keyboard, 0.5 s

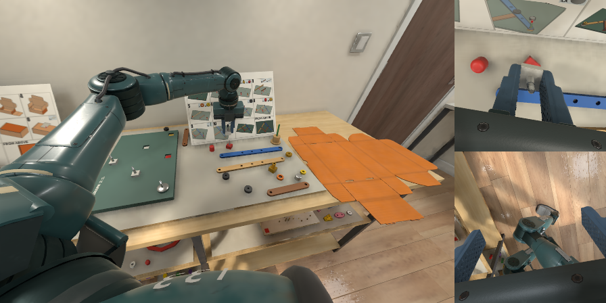R 482 315 -58, 0 100 0, 17 0 -99, 110. L 3 326 552, -1 98 18, 100 -1 9, 23. Base. Camera 427, 0 63 78, 100 0 0

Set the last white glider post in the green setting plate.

L> a113 r2 s7 q2 x10
